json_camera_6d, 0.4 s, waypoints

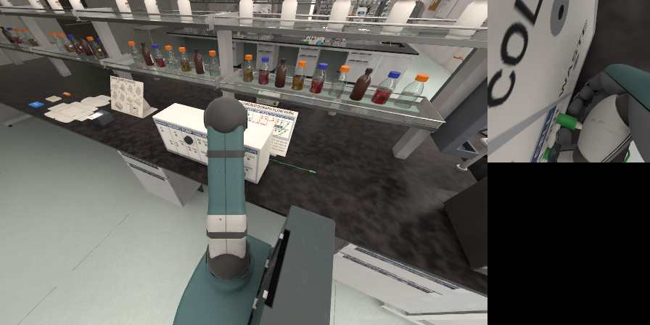R -53 41 947, -41 -16 90, 55 74 39, 12, tips 17 28 106, 17 67 107, 7 44 69. Base. Head -66 46. Camera 1595, 0 -70 -72
{"arm": {"position": [-0.053, 0.041, 0.947], "rotation": [0.728, -0.650, 0.219, 0.547, 0.743, 0.386], "gripper": 0.012, "thumb": [0.017, 0.028, 0.106], "index": [0.017, 0.067, 0.107], "middle": [0.007, 0.044, 0.069]}, "base": [0.000, 0.000, 0.000], "head": [-1.149, 0.798]}

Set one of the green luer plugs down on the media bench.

{"arm": {"position": [-0.053, 0.042, 0.943], "rotation": [0.728, -0.650, 0.220, 0.547, 0.743, 0.386], "gripper": 0.012, "thumb": [0.017, 0.028, 0.107], "index": [0.017, 0.066, 0.108], "middle": [0.006, 0.044, 0.074]}, "base": [0.000, 0.000, 0.000], "head": [-1.147, 0.798]}
